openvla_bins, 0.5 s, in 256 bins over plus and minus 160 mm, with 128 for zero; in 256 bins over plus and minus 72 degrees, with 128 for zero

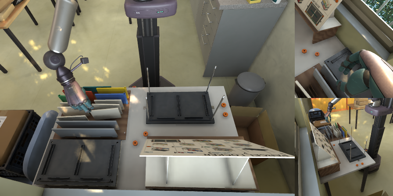R -266 31 788, 17 48 86, 41 76 -50, 20, tips 15 29 124, 24 64 125, 6 64 125, -10 40 66, -21 39 59. Base. Camera 917, -6 -57 -82

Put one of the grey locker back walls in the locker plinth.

85 185 170 124 138 159 23 128 132 128 128 126 128 128 125 128 128 128 128 128 128 128 128 128 128
